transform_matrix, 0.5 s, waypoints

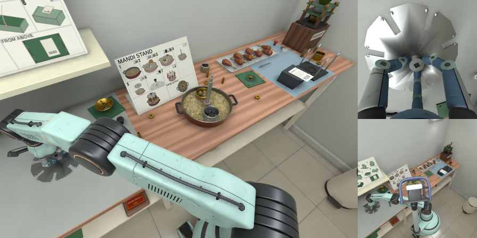R 578 451 19, 14 9 -99, 85 -52 8, 25, tips 0 -23 146, 17 10 146, -16 10 146. Base. Head -32 52. Camera 36 170 670, 52 -33 -79, -53 -85 0
matrix: 0.501 0.854 0.143 0.578 0.852 -0.515 0.089 0.451 0.150 0.077 -0.986 0.019; gripper: 0.025; thumb: 0.000 -0.023 0.146; index: 0.017 0.010 0.146; middle: -0.016 0.010 0.146
base: 0.000 0.000 0.000
head: -0.558 0.907

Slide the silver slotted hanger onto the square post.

matrix: 0.507 0.850 0.145 0.574 0.847 -0.522 0.097 0.448 0.158 0.074 -0.985 0.033; gripper: 0.010; thumb: 0.000 -0.001 0.135; index: -0.010 -0.006 0.127; middle: 0.010 -0.005 0.128
